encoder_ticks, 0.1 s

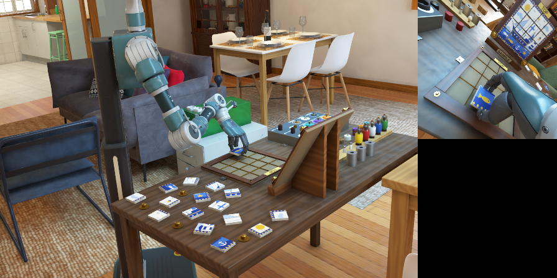R joints 21 19 -59 105 -8 -111 104, 425 -55 830, 0 0 -100, 62 -78 0, 50, tips 15 14 124, 24 80 126, 6 79 125, -10 43 56, -22 42 51. Torso joints 793. Base. Camera 103 -1989 1605, 10 93 -34, 99 -13 -7
2292,2264,1372,3246,1958,782,3228,50,15,14,124,24,80,126,6,79,125,-10,43,56,-22,42,51,793,0,0,2048

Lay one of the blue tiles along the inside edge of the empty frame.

2288,2256,1364,3222,1951,793,3248,36,16,29,122,23,73,125,6,72,124,-10,43,55,-21,42,51,793,0,0,2048
